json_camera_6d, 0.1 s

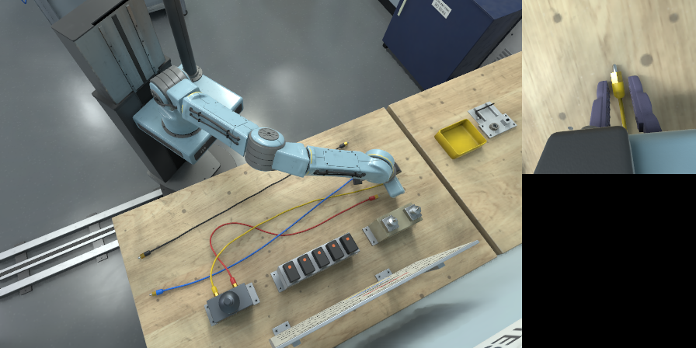R 438 11 1054, 56 17 81, 32 86 -40, 23. Camera 975, 1 -42 -91
{"arm": {"position": [0.438, 0.011, 1.054], "rotation": [0.765, -0.487, -0.422, 0.325, 0.857, -0.401], "gripper": 0.023}}

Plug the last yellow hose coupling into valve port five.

{"arm": {"position": [0.438, 0.012, 1.056], "rotation": [0.765, -0.487, -0.422, 0.324, 0.857, -0.401], "gripper": 0.022}}
